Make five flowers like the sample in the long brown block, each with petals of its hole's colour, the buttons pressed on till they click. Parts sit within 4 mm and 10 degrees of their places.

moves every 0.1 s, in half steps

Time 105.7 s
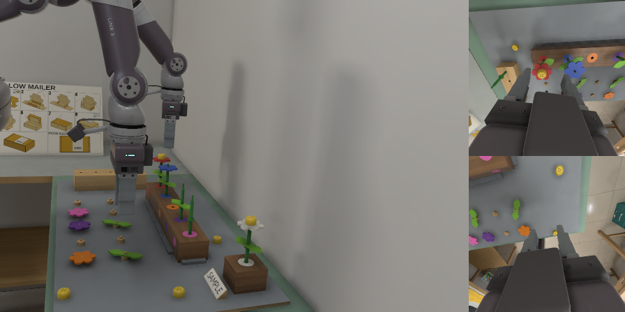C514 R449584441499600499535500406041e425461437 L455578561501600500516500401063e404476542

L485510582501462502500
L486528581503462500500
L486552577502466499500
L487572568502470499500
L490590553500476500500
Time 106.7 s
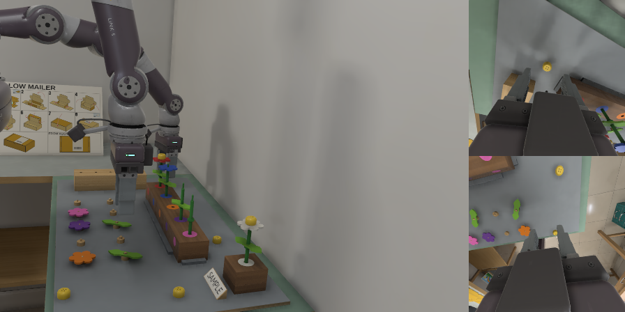C514 R449584441499600499535500406041e425461437 L450612589500600500556500417063e405510560

L498510497
hold
hold
hold
L499510498500500500476
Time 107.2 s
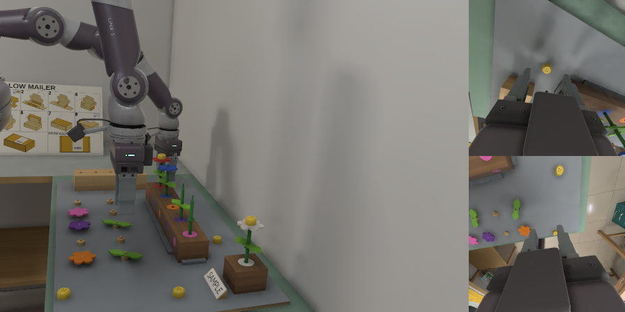C514 R449584441499600499535500406041e425461437 L450614589500600500555500417063e405511559

L499522498
L499528498
L500530500
L499528498
L498524497
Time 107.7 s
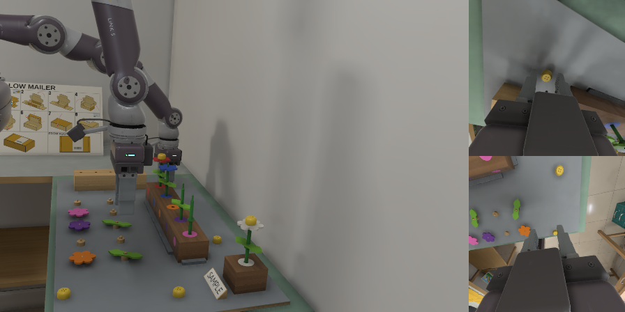C514 R449584441499600499535500406041e425461437 L450622589500600500555500417039e405520559

L499512498
L497502500
hold
hold
L499498498500500500461
